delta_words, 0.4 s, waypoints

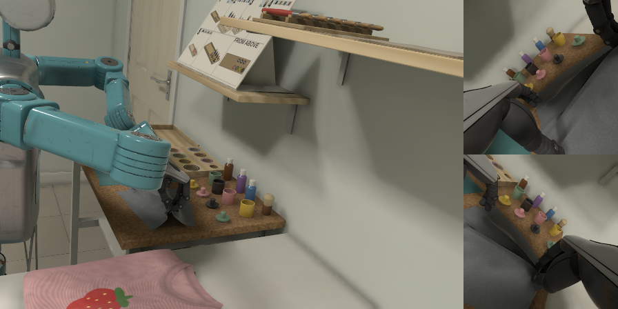R -89 513 1039, -1 100 -1, 88 1 48, 0, tips 15 41 123, 21 54 125, 4 52 124. L -170 531 1203, 0 100 0, -88 0 -48, 89, tips 15 5 124, 21 -98 125, 4 -99 125. Base. Camera 563, 5 32 95, 99 -15 0

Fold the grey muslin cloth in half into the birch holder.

R right 0t501510496i499492497m500498499 L right 4 down 13 near 1 cw 1 open 1t500501500i500500500m500500500 B500500500
